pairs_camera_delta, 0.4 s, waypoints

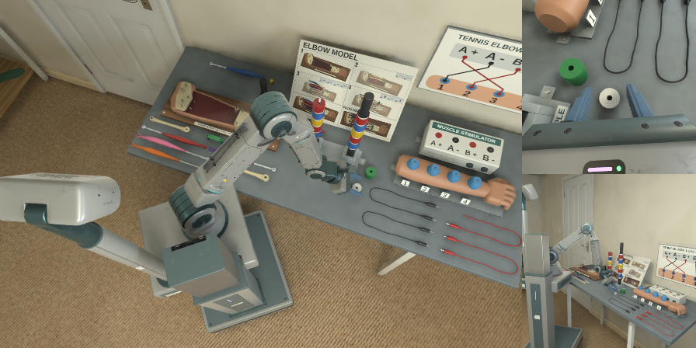R 352 43 1361, 76 31 57, -10 92 -37, 52. Base. Camera 1324, -8 -39 -92

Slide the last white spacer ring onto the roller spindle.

position x=+1 y=+5 z=+13 rotation rx=+0.1 ry=+0.0 rz=+0.0 | base forward=+0 left=+0 turn_left=+0.0
